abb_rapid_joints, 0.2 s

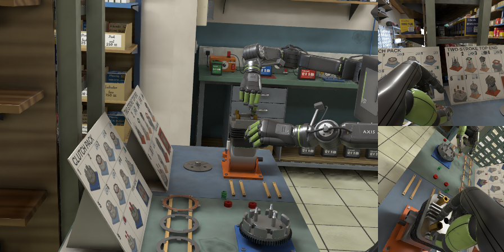R joints 94 32 -85 87 112 -65 -32, 499 -35 222, 1 -1 -100, 9 100 -1, 10, tips 15 29 124, 15 65 125, 6 44 74, -10 41 66, -21 39 60. L joints 54 83 -66 109 47 -3 74, 539 305 216, 46 -63 -63, -86 -15 -48, 15, tips 15 -26 124, 15 -68 125, 6 -43 74, -10 -40 66, -21 -39 60. Torso joints 461. Base. Camera 733 1591 611, 0 -96 -27, -100 -1 5
T_ROB_R: MoveAbsJ [94.4,31.6,-85.4,86.7,111.8,-65.1,-32.5], vmax, fine, tool0;
T_ROB_R: g_MoveTo 10.5;
T_ROB_R: Set_thumb [14.9,28.8,124.4];
T_ROB_R: Set_index [15.0,64.8,125.3];
T_ROB_R: Set_middle [5.9,43.7,74.1];
T_ROB_R: Set_ring [-9.8,40.5,65.6];
T_ROB_R: Set_little [-21.1,39.3,59.7];
T_ROB_L: MoveAbsJ [53.9,82.6,-65.7,109.4,46.8,-3.1,74.1], vmax, fine, tool0;
T_ROB_L: g_MoveTo 15.2;
T_ROB_L: Set_thumb [14.8,-25.6,124.4];
T_ROB_L: Set_index [15.1,-68.2,125.4];
T_ROB_L: Set_middle [6.1,-43.3,74.1];
T_ROB_L: Set_ring [-9.7,-40.0,65.7];
T_ROB_L: Set_little [-21.4,-39.1,59.7];
Set_torso [460.5];
Set_base [0.0,0.0,0.0];

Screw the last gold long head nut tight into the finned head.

T_ROB_R: MoveAbsJ [91.8,24.1,-81.4,72.7,120.6,-81.0,-61.4], vmax, fine, tool0;
T_ROB_R: g_MoveTo 3.1;
T_ROB_R: Set_thumb [14.9,34.0,124.4];
T_ROB_R: Set_index [15.0,59.9,125.3];
T_ROB_R: Set_middle [5.7,43.3,74.4];
T_ROB_R: Set_ring [-9.8,40.0,65.2];
T_ROB_R: Set_little [-21.4,39.8,58.8];
T_ROB_L: MoveAbsJ [54.1,82.6,-65.9,109.3,46.9,-3.0,74.0], vmax, fine, tool0;
T_ROB_L: g_MoveTo 15.4;
T_ROB_L: Set_thumb [15.2,-25.3,124.7];
T_ROB_L: Set_index [14.7,-68.6,125.3];
T_ROB_L: Set_middle [6.1,-43.2,73.7];
T_ROB_L: Set_little [-21.0,-39.2,59.1];
Set_base [0.1,0.1,0.0];
